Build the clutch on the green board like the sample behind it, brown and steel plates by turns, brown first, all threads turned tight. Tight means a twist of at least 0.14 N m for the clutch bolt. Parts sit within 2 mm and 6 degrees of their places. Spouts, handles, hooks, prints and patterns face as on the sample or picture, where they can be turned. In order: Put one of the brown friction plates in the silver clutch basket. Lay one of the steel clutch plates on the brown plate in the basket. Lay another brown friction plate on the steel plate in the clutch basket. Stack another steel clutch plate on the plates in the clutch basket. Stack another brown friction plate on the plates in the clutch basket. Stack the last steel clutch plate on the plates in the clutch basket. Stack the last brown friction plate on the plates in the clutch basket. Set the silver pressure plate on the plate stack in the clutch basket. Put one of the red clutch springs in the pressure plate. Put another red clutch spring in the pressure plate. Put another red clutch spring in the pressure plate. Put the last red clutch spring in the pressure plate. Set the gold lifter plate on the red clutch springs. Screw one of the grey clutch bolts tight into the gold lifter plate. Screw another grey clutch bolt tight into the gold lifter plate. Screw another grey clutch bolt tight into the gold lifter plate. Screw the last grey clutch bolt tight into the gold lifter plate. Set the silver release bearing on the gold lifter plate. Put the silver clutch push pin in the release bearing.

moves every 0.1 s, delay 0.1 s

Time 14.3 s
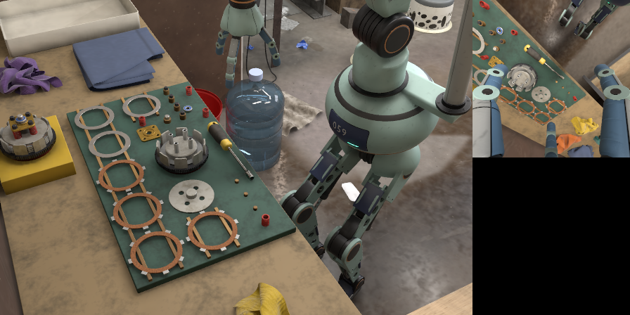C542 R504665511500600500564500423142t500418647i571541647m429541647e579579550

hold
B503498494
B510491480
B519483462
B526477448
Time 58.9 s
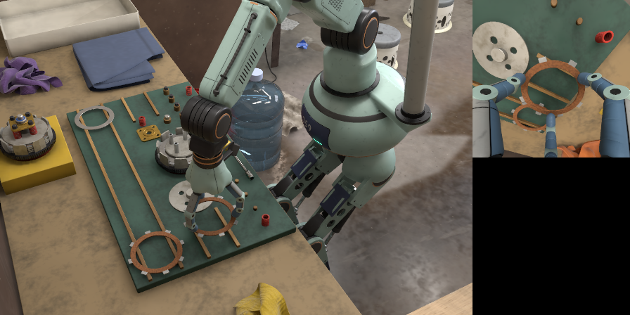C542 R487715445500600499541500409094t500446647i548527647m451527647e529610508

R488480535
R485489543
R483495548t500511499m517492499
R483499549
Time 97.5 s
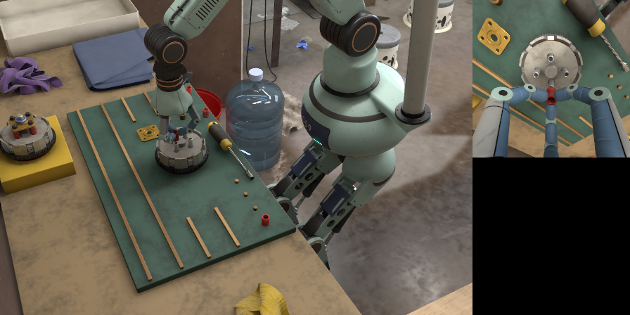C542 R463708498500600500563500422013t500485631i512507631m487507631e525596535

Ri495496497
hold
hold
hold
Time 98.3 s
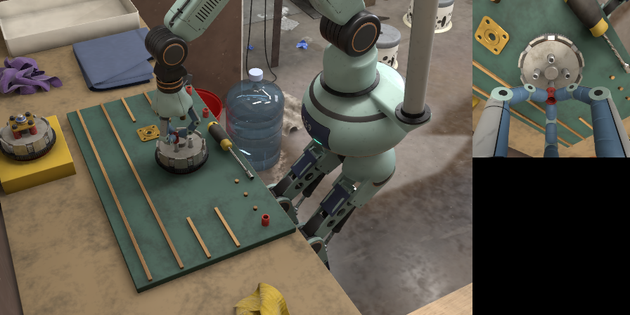C542 R463710498500600499563500423013t500485631i513506632m487507631e525596535

R500509500
R500508500
R500508500
R500508500
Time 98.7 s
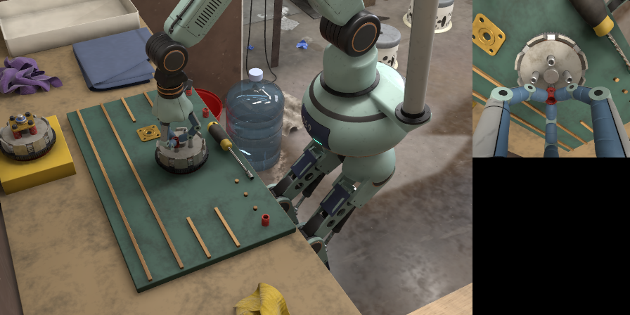C542 R463714498500600499563500423013t500485631i513506632m487507631e523598534

R500506500
R500503500
hold
hold
Rt500502499i497498498m503498498
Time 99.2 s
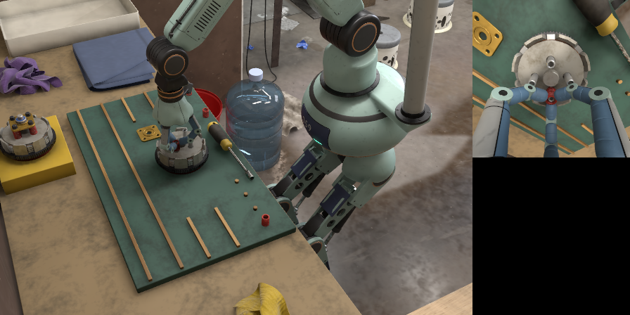C542 R463716498500600500563500423013t500485631i513506632m487507631e522599534

Rt500501500i499500500m501500500
Rt500498500i502501500m498501500
Rt500497500i503501500m497502500
hold
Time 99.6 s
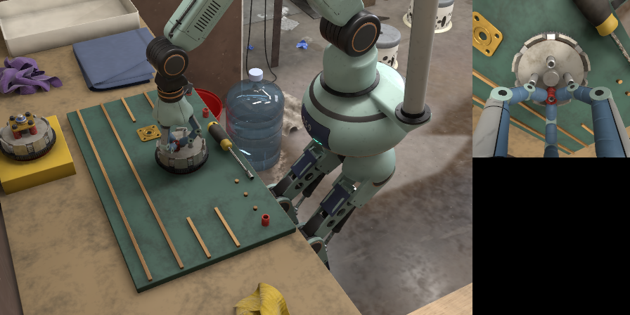C542 R463716498500600500563500423016t500484632i514507632m486508632e522599534

hold
Ri501501500
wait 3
R500494501t500497500i502501500m499501500
R501488504500499500500
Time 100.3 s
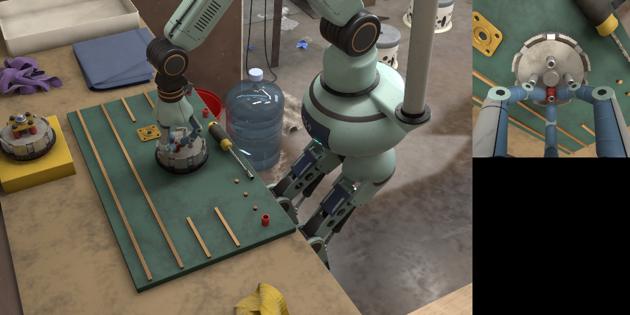C542 R463716498500600500563500423020t500482631i516508632m484509632e522599534

R506488518500497500500i502501500m498501500
R511492533500495500500t500499501i501501501
R513496544500494500500m499501501
R515499549500493500500i501501501
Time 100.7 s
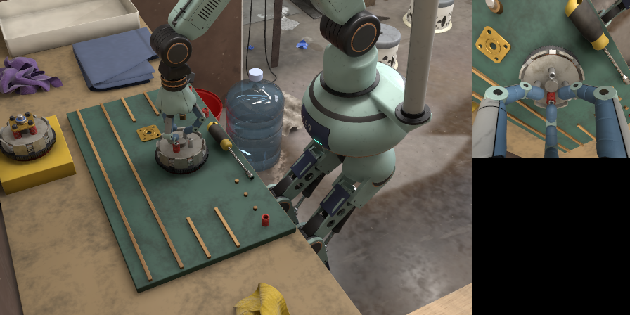C542 R466712506500600499567500425025t500479632i518509632m483510632e526594538

R515500550500493500500m499500501
R515500550500493500500
R515500551501493500500
R515502549501493499500
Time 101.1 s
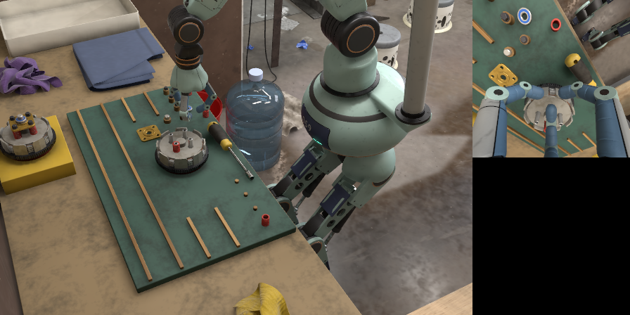C542 R471711525499600499573499432026t500479633i518510633m482511633e533588547

R513509545501493499500
R511517538501494500500
R508522525501496500500
R504522512
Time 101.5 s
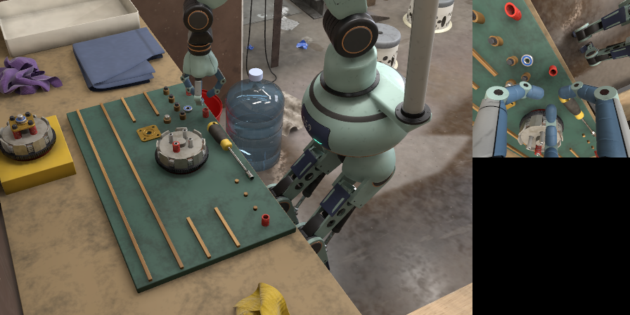C542 R478715547500600499580499441026t500479633i519510633m482510633e534586553

R501515504
R500507501
hold
hold
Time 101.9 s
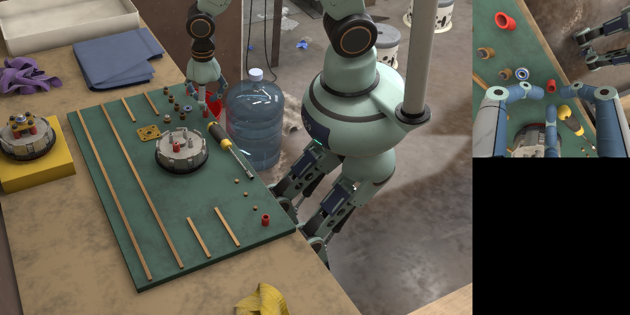C542 R479722550500600500581500442026t500479633i519510633m482510633e530588553

hold
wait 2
R500506499
R500512499
R499516499
